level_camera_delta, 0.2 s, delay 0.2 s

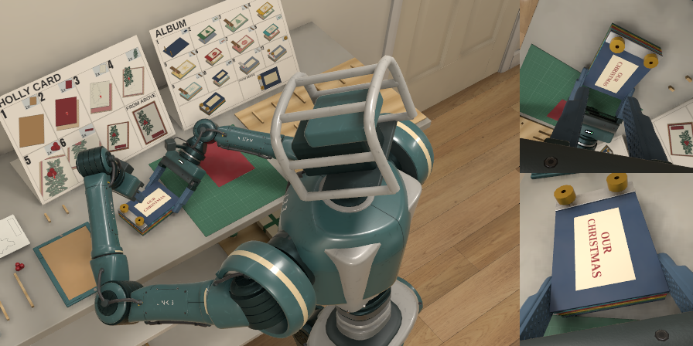R -240 1451 1183, -55 59 -59, -73 0 68, 95. L -290 1305 1075, 22 91 34, -86 2 51, 36. Base. Camera 2287, 1 75 66, 100 -1 0

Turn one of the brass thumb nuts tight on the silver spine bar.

R500500500500500500490 L506541509471478508500 B500500500
